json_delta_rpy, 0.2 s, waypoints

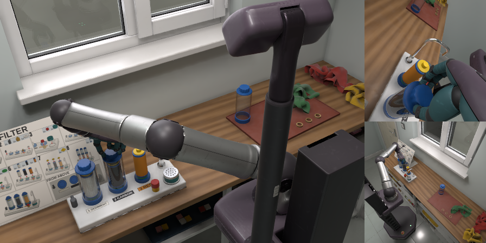R 474 357 1006, 0 0 -100, -10 -99 0, 35, tips 15 21 124, 24 70 125, 6 70 126, -10 43 56, -22 42 51. Base. Camera -507 595 1868, 70 -37 -61, -49 -87 -4

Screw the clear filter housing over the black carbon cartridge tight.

{"arm": {"position": {"x": 0.3, "y": 0.6, "z": 1.9}, "rotation": {"roll": -0.1, "pitch": 0.1, "yaw": 1.0}, "grip": 0.39, "thumb": {"thumb_x": 0.0, "thumb_y": -3.0, "thumb_z": 0.0}, "index": {"index_x": 0.0, "index_y": 2.0, "index_z": 0.0}, "middle": {"middle_x": 0.0, "middle_y": 2.0, "middle_z": 0.0}, "ring": {"ring_x": -0.4, "ring_y": -0.5, "ring_z": -0.3}, "little": {"little_x": 0.6, "little_y": -0.5, "little_z": 0.4}}, "base": {"forward": 0.0, "left": -0.1, "turn_left": 0.0}}
